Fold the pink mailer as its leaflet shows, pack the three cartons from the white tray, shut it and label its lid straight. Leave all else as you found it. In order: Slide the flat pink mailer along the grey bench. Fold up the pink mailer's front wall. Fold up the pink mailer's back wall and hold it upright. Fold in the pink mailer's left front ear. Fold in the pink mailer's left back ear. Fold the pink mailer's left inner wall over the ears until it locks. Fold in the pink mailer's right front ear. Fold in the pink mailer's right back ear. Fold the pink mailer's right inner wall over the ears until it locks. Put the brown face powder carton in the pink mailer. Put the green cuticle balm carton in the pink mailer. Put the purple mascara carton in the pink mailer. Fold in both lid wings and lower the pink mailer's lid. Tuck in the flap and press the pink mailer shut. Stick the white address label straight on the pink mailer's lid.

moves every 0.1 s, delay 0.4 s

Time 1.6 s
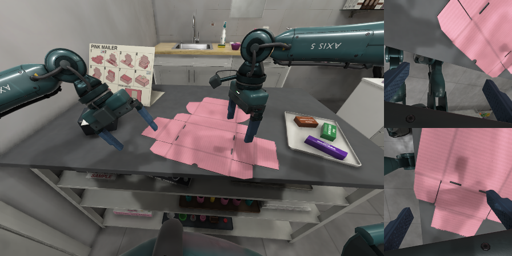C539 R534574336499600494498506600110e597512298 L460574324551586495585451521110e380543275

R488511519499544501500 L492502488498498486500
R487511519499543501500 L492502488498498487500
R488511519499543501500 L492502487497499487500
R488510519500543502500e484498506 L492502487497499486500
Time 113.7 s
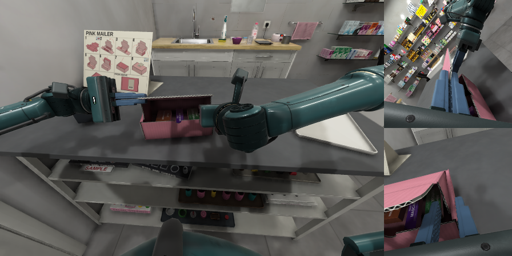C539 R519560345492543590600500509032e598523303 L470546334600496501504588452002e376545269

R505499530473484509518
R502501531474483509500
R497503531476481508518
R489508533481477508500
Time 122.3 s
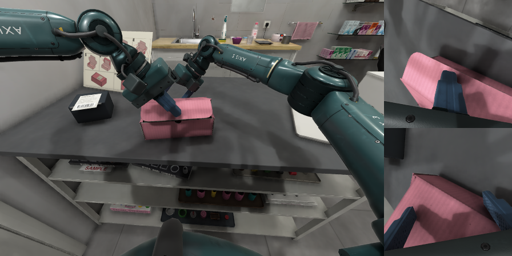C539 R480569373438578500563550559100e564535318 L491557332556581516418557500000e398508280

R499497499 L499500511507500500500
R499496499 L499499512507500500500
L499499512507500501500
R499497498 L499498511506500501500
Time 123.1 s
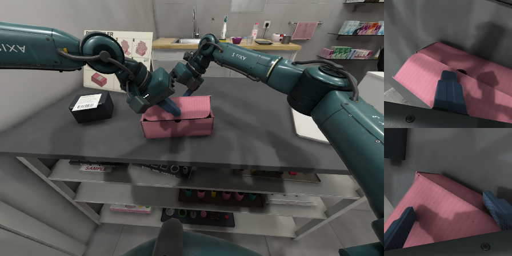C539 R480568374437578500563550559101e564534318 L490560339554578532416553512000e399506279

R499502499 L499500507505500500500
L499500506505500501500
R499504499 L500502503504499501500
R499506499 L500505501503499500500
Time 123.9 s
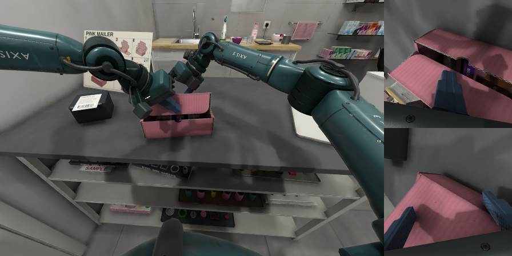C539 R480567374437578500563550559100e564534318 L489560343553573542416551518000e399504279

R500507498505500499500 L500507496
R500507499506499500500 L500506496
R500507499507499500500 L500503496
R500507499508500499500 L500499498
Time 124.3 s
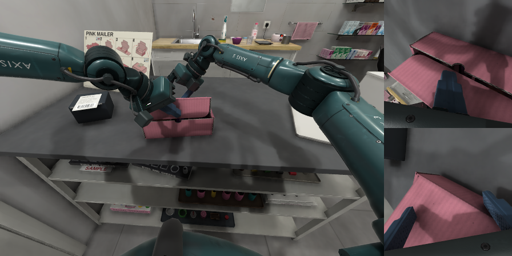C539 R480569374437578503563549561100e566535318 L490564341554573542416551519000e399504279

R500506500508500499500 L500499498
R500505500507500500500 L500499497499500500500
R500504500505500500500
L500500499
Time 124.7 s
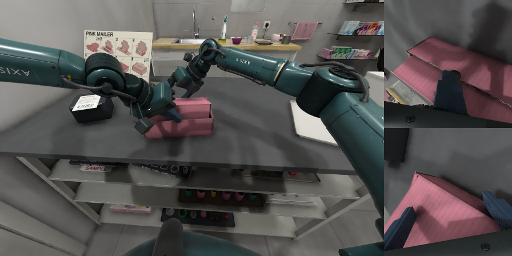C539 R480570374437577511563543565100e570535317 L490565340553573543416551519000e399504278

hold
hold
R500504500506500499500 L500500497
R500505501511500500500 L499499493
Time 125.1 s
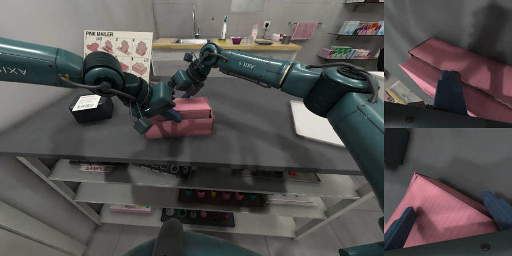C539 R480570374436575516562539568100e573535317 L490565339553573542416551518000e399503278

R500504501511500500500 L492493485
R500504501509500500500 L484487478
R500504500508499499500 L477483478e476498472
R501504500508500499500 L473483482
R500504501508500500500 L471484485
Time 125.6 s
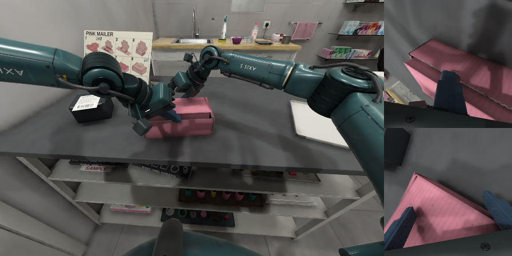C539 R480571374435573523562533571100e576535316 L489564336553573542416551518000e397502275

R500504501507500500500 L471483486
R501505501507500499500 L471482486
R501504501507500499500 L473484487
L483491493
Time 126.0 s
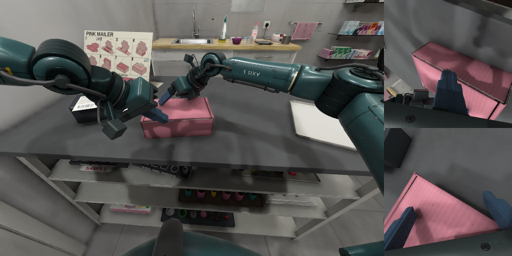C539 R480571374435569532562524575100e579534315 L479557328553573542416551518000e386504263

hold
R501507501 L500500501
hold
R501505501
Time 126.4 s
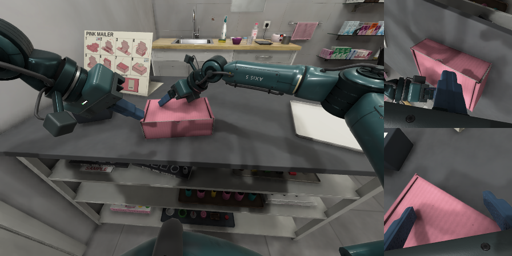C539 R480570374434565538562518577100e581534315 L467550322554573542416551518000e377510253

R502494503
R504481506501500498500
R503469507e497485498
R503468505e497484498
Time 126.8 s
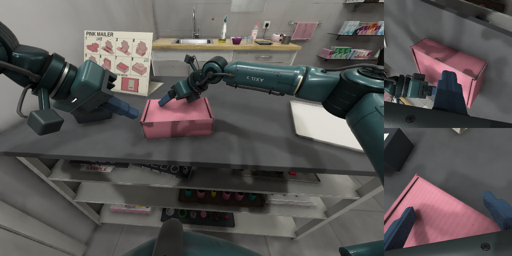C539 R480570374434565538562518577101e581534314 L466550322553573542416551518000e377510253

R503469505
R503472506 L500501500
R502482504
hold
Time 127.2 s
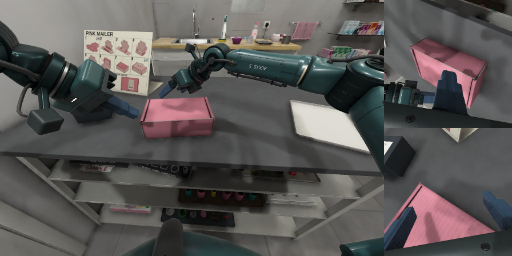C539 R482560377435565538562517577100e580529314 L466550322553573542416551518000e377510253

hold
hold
hold
hold
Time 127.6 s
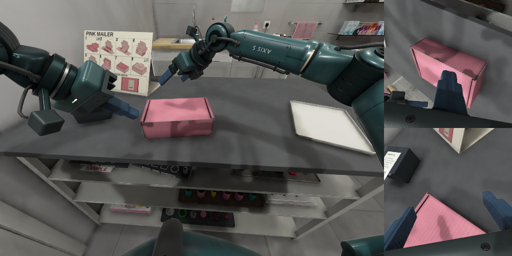C539 R483552378435565538562517577100e579526313 L466550322553573542416551518000e377510253

R500501500
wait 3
L486504506505504511530
L472507512510507523500
L466508514512509528500e506490498
L466508514511509528500e506490498
L467507514511509528500e505492499
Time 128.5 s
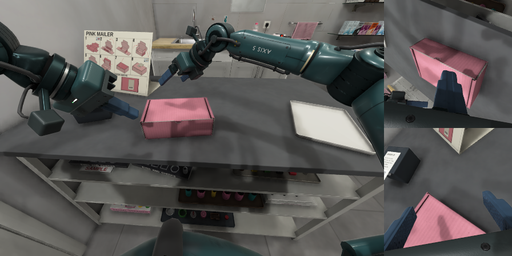C539 R482552378435565538562517577100e579526313 L464551323550575543413545522003e377510253

L467507514512509528500e501499501
L467506514512509528500e497505502
L467506514511509527500e498504501
L467505515511509527500e497506501
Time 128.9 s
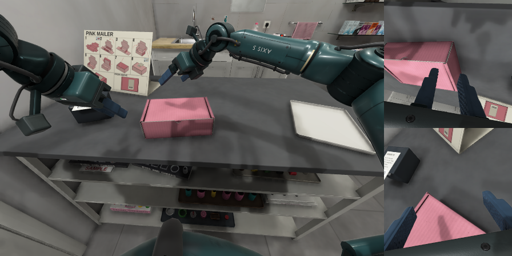C539 R483552378435565538562517577100e579526313 L449554329523582552408501538030e379506252

L468504515512508527500e495511502
L468505515512509528500e492516502
L469504515512509528500e490520501
L469503514512509527500e489524499
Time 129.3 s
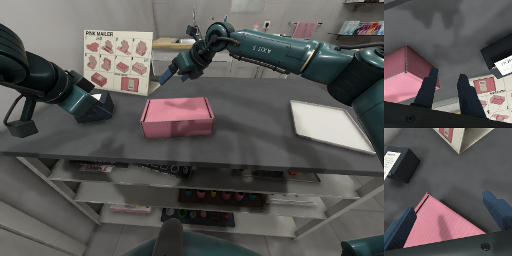C539 R483552378435565538562517577100e579526313 L435556335497576565422458547030e378508252

L469502514512509527500e490524496
L470502515512509527500e489526494
L473501514511508526500e489528493
L483500508507505516500e493519494
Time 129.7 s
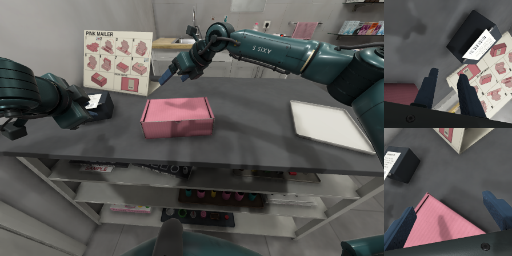C539 R482552378435565538562517577100e579526313 L421558341479558579454423544030e374517253

hold
hold
L501500500500500500500
R500500500499501499460 L500501501
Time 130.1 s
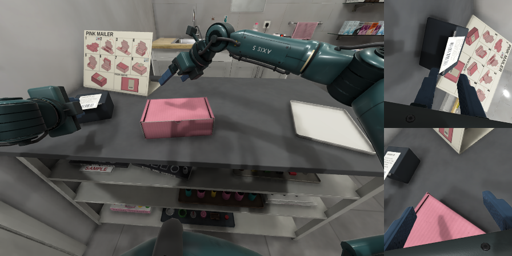C539 R483552378435565538562517577100e579526313 L410559347471537588488407535030e370527250

R503499499494508495460 L497504505
R506497498488515490460 L495506510500499500500
R508496497485518487460 L494508511
R509496498485519487460 L495508512
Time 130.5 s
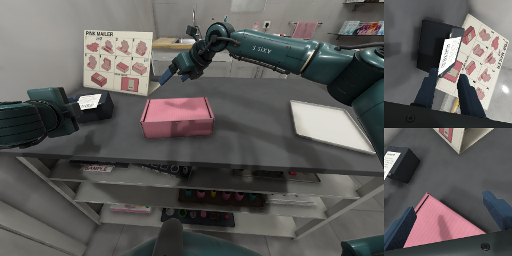C539 R483552378435566538562517576100e578526313 L410559347471537589489407535030e370527250

R509496497485519487460 L495508512
R509496496485519487460 L495508512
R509496496485519486460 L495507512
R508495496486519486460 L495506512500499500500
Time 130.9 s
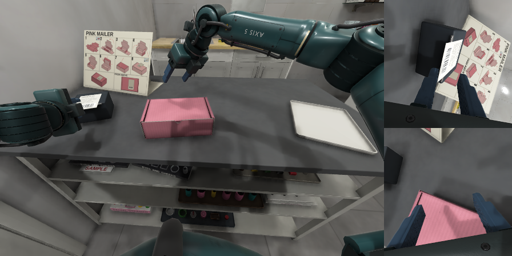C539 R486550377457582537582518554064e569516313 L408562351470537588488407535030e370528252

R508495495486518487464 L495505512
R508495495486517488500 L496505512500500500470
R505497497491511492500 L498503508
hold
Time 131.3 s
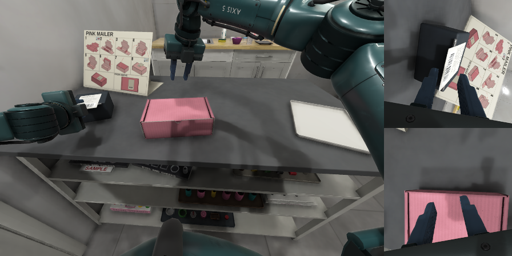C539 R490548376484595526596509525028e552511311 L406565357470536588488407535030e371528256

R502500500
R501500500 L500500500
hold
hold
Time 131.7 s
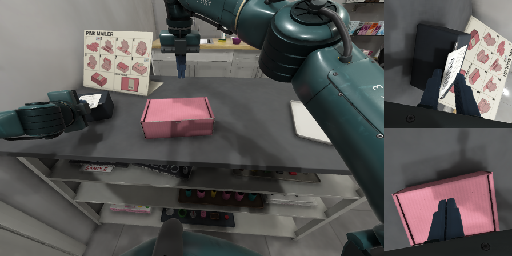C539 R492547374499599514600500508000e537512310 L405567360470536588488407535012e372528258

hold
L500494498501500500500e500495497
L500483498502500501500
L501474496503500501500
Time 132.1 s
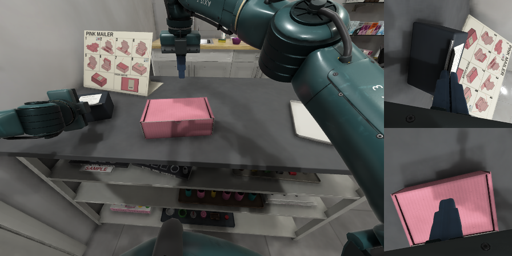C539 R492547374499599514600500508000e537512310 L404565361470535589489406533000e372528258

L502473495
L502476494
L502476493498500499500
L502476492
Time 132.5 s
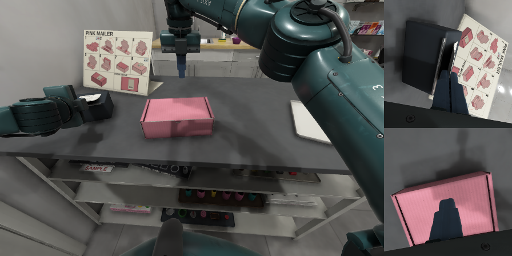C539 R492547374499599514600500508000e537512310 L405559360470532590490405530000e372526256

L505478493
L522486495499501500500e507486507
L541495497500503500500e514481520
L549499498500504500500e518482526
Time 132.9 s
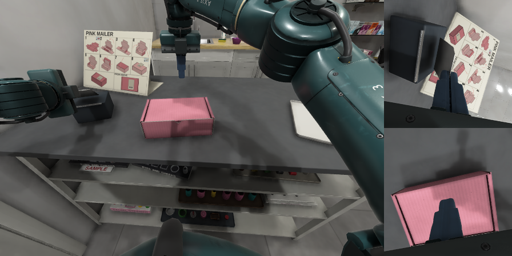C539 R492547374499599514600500508000e537512310 L406548357470533589489406532000e371523252

L550500498500504500500e521484528
L550500497501504500500e523484528
L550500497501504500500
L549500497501504500500
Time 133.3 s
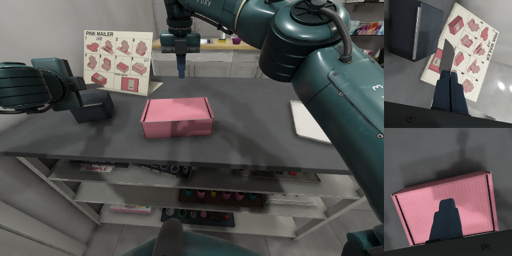C539 R492547374499599514600500508000e538512310 L420545355473534590490406532000e376517259

L549502498500504501500
L549503498500504501500e534488527
L550503497501504500500e537489526
L550503497501504500500e537491524
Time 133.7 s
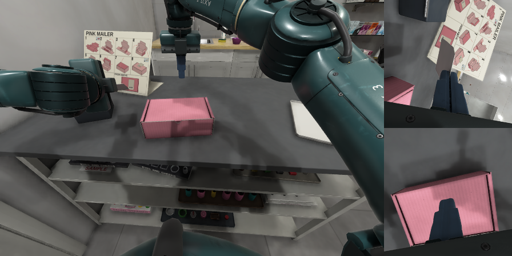C539 R492547374499599514600500508000e538512310 L442545354479532592492405532000e388511272

L549504498500505500500
L549505498500505500500
L550505497501504500500
L549505497501504500500
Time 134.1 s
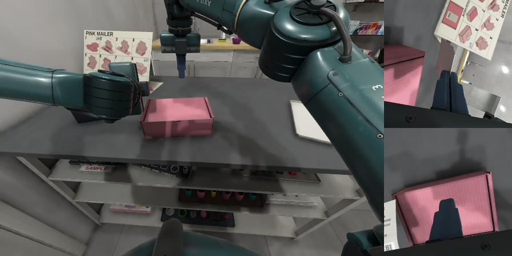C539 R492547374499599514600500508000e538512310 L464546352484532593495405531000e404506283

L546505497501504500500
L528503498e525499507
L510501500
hold
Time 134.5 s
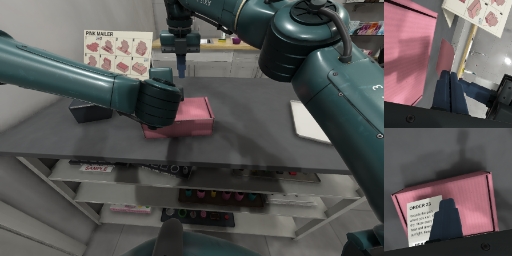C539 R492547374499599514600500508000e537512310 L486548351490531594497405531000e421506292

L499500500
hold
hold
R500506500 L499507501
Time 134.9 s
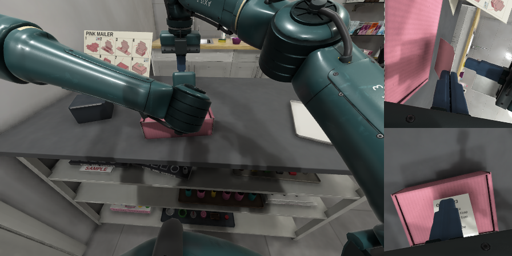C539 R492547374499599514600500508000e538512310 L493549351492531595497405530000e428506294

R500512501 L500515503
R501515501 L501519503
R501514501 L500518502
R500514501 L500517499
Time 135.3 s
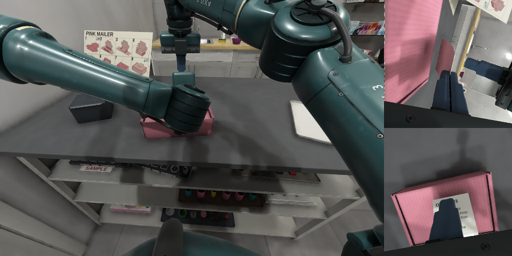C539 R492548374499599514600500508000e538512310 L493550351492531595497405530000e427507294

R500514501 L500518498
R500514501 L500518497
R501513501 L500516497
R500508500 L500510498
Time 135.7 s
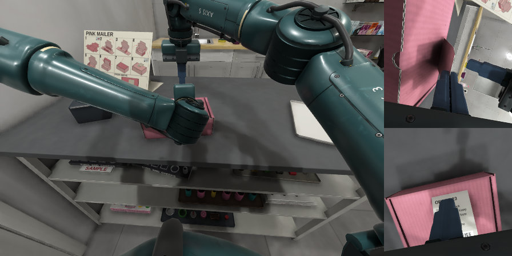C539 R492554375499599514600500508000e541514312 L493558352492530595497405530000e429511297

hold
R500500500 L501500500
hold
hold
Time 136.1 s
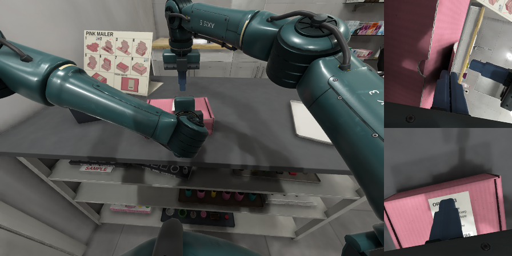C539 R492559375499599514600500508000e543516313 L493564350492531595497405530000e430514298

L500500500
R500504500500500500535
R500511500
R500516500
R500517500
R500515500
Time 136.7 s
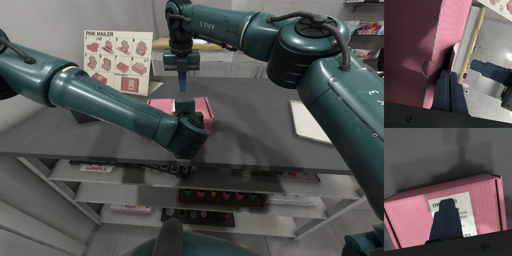C539 R492559375499599514600500508000e543517313 L493564351492531595497405530000e431515298

R500511500
R500508500
R500508500
R500506500
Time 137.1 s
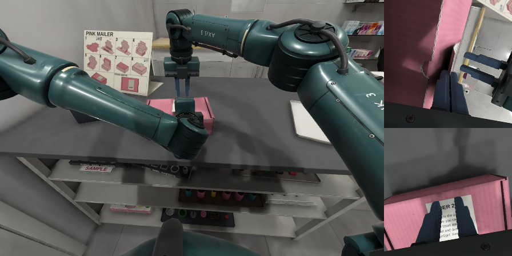C539 R492566375499599514600500508030e546519314 L493565351492531595497405530000e431515298

hold
hold
L500499500500500500515
L500497500
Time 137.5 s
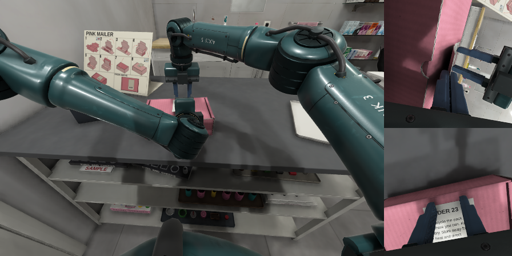C539 R492569375499599514600500508035e546520315 L493564351492530595497405530000e431515299

L500495500
L500496498
L501498492
L501499484
